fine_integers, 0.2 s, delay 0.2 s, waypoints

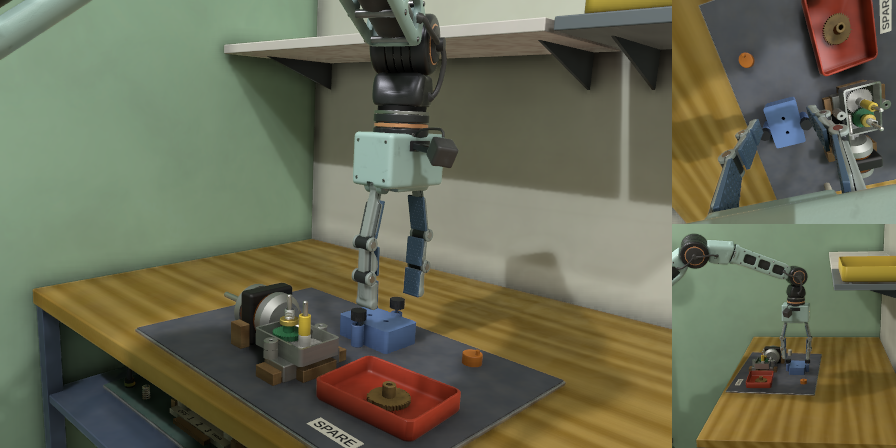R 625 134 83, -1 0 -100, -100 2 1, 71. Base. Camera 95 -313 288, 68 71 -19, 72 -69 3
62480,13414,8256,21939,-22339,-76,7082,0,0,0

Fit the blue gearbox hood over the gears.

62813,13394,7718,22029,-22344,72,7082,22,12,0
